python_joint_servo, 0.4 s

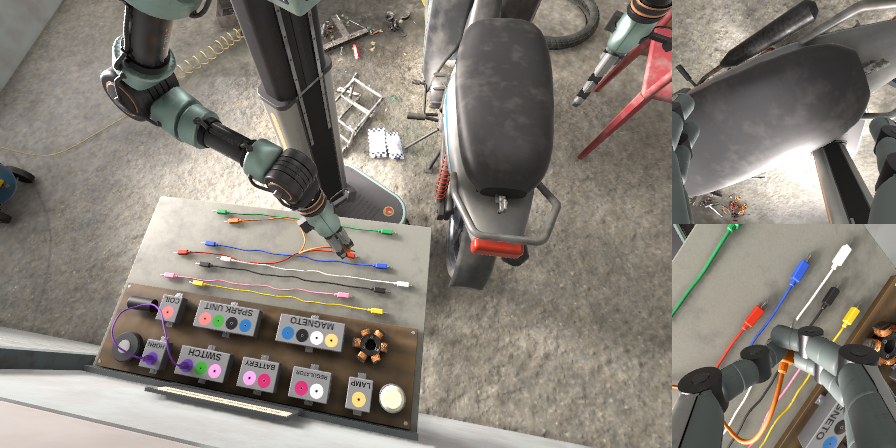R joints -41 18 125 12 -61 29, 285 -279 111, 37 4 -93, 88 -33 33, 0, tips 0 -6 144, 12 -1 142, -12 13 147. L joints 19 16 93 16 -112 91, 502 326 221, 0 0 -100, 0 -100 0, 126, tips 0 75 145, 12 -74 147, -12 -74 147. Torso joints 917. Base. Camera 501 -447 844, -32 24 -91, 76 64 -10
right.servo_j([-0.715, 0.314, 2.185, 0.207, -1.072, 0.514])
right.gripper.move(0.000)
right.move_thumb(0.000, -0.006, 0.144)
right.move_index(0.012, -0.001, 0.142)
right.move_middle(-0.012, 0.013, 0.147)
left.servo_j([0.327, 0.272, 1.631, 0.279, -1.958, 1.589])
left.gripper.move(0.126)
left.move_thumb(0.000, 0.075, 0.145)
left.move_index(0.012, -0.074, 0.147)
left.move_middle(-0.012, -0.074, 0.147)
torso.move(0.917)
base.move(0.000, 0.000, 0.000)

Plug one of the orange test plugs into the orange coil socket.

right.servo_j([-0.753, 0.543, 2.230, 0.111, -1.415, 0.586])
right.move_thumb(0.000, 0.015, 0.131)
right.move_index(0.012, -0.012, 0.136)
right.move_middle(-0.012, -0.015, 0.133)
left.servo_j([0.326, 0.272, 1.632, 0.279, -1.957, 1.589])
